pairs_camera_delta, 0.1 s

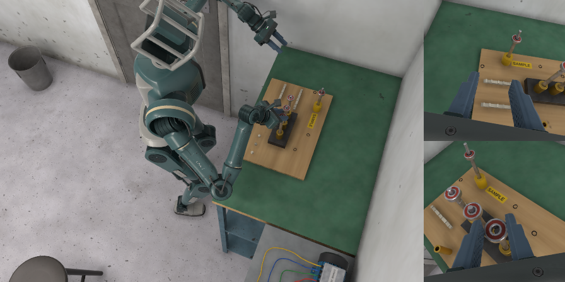R 282 -104 1631, 71 -3 71, 48 75 -45, 28. L 298 -402 1738, 75 59 29, -46 79 -40, 39. Base. Camera 1601, -6 -49 -87

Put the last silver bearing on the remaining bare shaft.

R: position x=+1 y=+5 z=+9 grip=-28
